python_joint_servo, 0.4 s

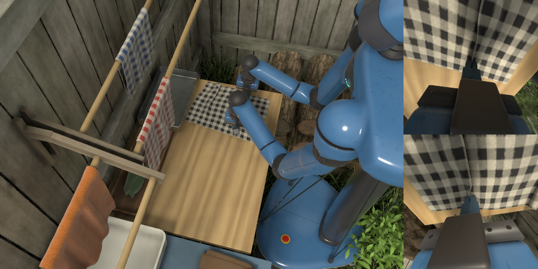R joints 3 6 102 0 -108 -101, 467 -238 14, 1 0 -100, 99 13 1, 2. L joints -36 15 90 0 -105 -46, 444 -45 14, 0 0 -100, -99 -14 0, 2. Torso joints 667. Base. Camera 155 811 1423, 25 -47 -85, -91 -41 -5
right.servo_j([0.059, 0.103, 1.780, 0.002, -1.880, -1.764])
right.gripper.move(0.002)
left.servo_j([-0.620, 0.267, 1.563, 0.003, -1.826, -0.808])
left.gripper.move(0.002)
torso.move(0.667)
base.move(0.000, 0.000, 0.000)

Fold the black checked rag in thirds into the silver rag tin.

right.servo_j([0.057, 0.110, 1.759, -0.001, -1.867, -1.763])
left.servo_j([-0.616, 0.271, 1.545, 0.003, -1.812, -0.813])
